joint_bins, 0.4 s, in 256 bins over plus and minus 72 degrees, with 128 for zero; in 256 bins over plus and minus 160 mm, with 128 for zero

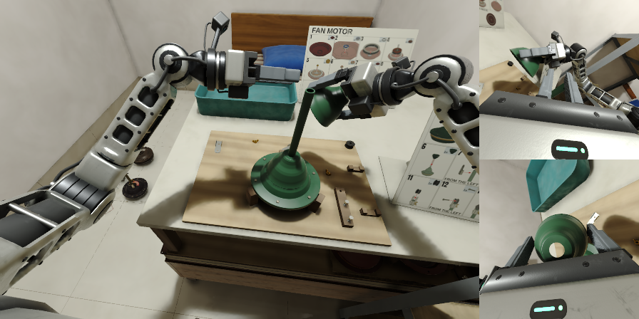R joints 49 38 -35 95 -108 64 44, 579 -137 235, 51 61 -60, 3 -72 -70, 102. L joints 42 20 -29 102 -88 56 -4, 486 -29 336, 19 -98 -11, -81 -22 55, 22. Torso joints 462. Base. Head 8 49. Camera 117 11 513, 65 10 -75, 15 -99 0

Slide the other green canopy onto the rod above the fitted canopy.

119 128 141 137 142 116 133 228 128 124 129 138 107 113 168 51 128 128 128 128 128 128
